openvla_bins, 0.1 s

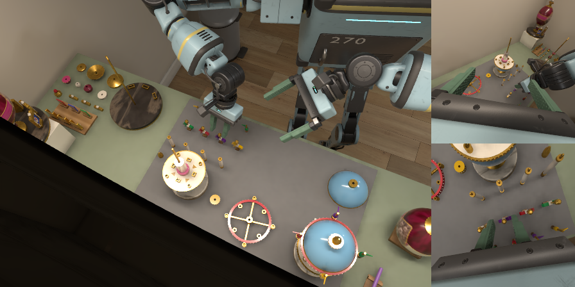R 10 -42 1063, -11 64 76, -82 -49 30, 35. L 147 -65 795, -79 44 43, -25 -87 43, 110. Base. Camera 1051, -9 -41 -91

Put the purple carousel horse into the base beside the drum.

129 130 134 128 128 128 65 128 128 128 128 128 128 255 128 128 128
